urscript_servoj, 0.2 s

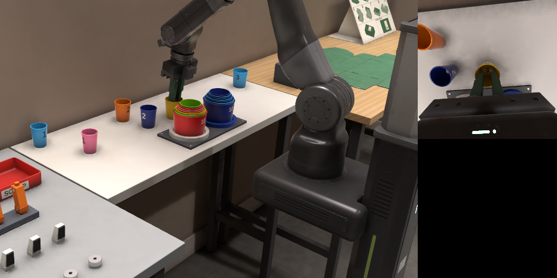R joints -8 37 95 -2 39 9, 556 -3 871, 15 0 -99, 1 -100 0, 16. Torso joints 414. Base. Camera -489 1200 1478, 54 -72 -42, -78 -62 6
servoj([-0.1354, 0.6480, 1.6533, -0.0317, 0.6854, 0.1495])
rq_move(218)
set_torso([0.414])
set_base([0.000, 0.000, 0.0000])

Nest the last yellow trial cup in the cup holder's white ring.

servoj([-0.1355, 0.6789, 1.6609, -0.0334, 0.6463, 0.1518])
set_base([0.000, 0.000, -0.0006])
